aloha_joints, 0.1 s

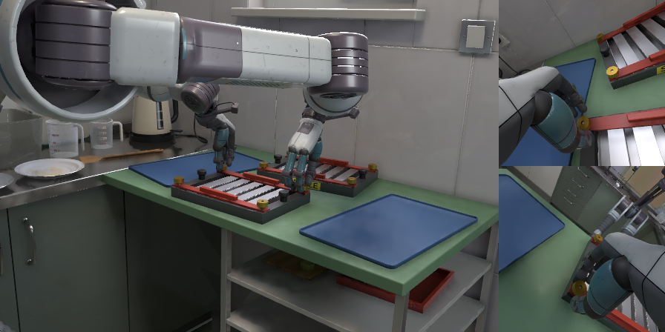R joints 113 20 -103 65 114 -105 -145, 748 -103 57, 0 2 -100, -99 -17 0, 35, tips 22 30 153, 30 86 155, 6 86 155. L joints 113 47 -104 115 42 -82 106, 715 177 59, 0 -2 -100, -89 -46 1, 35, tips 21 -30 153, 30 -86 154, 6 -86 154. Torso joints 435. Base. Camera -315 -945 477, 69 67 -27, 71 -71 2
[1.968, 0.814, -1.819, 2.009, 0.741, -1.436, 1.844, 0.30, 0.021, -0.030, 0.153, 0.030, -0.086, 0.154, 0.006, -0.086, 0.154, 1.970, 0.352, -1.795, 1.133, 1.994, -1.834, -2.536, 0.29, 0.022, 0.030, 0.153, 0.030, 0.086, 0.155, 0.006, 0.086, 0.155, 0.435, 0.000, 0.000, 0.000]

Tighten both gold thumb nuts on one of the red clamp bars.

[1.923, 0.689, -1.754, 1.905, 0.878, -1.753, 2.224, 0.30, 0.021, -0.030, 0.153, 0.030, -0.086, 0.154, 0.006, -0.086, 0.154, 2.001, 0.314, -1.855, 1.171, 1.882, -1.883, -2.757, 0.30, 0.022, 0.030, 0.154, 0.030, 0.086, 0.154, 0.006, 0.086, 0.155, 0.436, 0.000, 0.000, 0.000]
